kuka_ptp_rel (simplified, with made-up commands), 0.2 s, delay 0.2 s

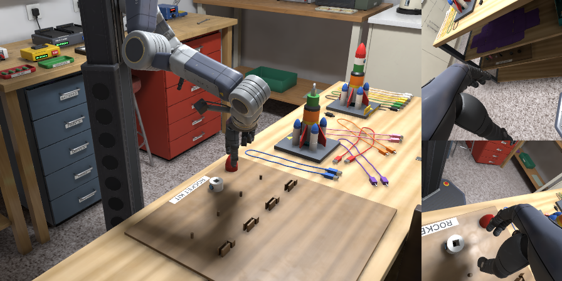R joints 65 27 -42 56 45 -103 -129, 335 -364 904, -5 0 -100, -16 99 1, 46, tips 15 16 125, 24 77 125, 6 77 125, -10 40 66, -21 39 59. L joints 66 -41 18 94 58 -62 -112, 125 254 856, 0 0 -100, -100 0 0, 96, tips 15 12 123, 21 -106 124, 4 -106 125, -13 -107 122, -28 -104 102. Torso joints 813. Base. Camera 417 -1309 1428, -13 88 -45, 99 14 -1

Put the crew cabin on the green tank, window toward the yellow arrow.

R: PTP_REL {A1 0.33, A2 -0.23, A3 -1.08, A4 -2.93, A5 -1.34, A6 1.71, A7 -4.73}
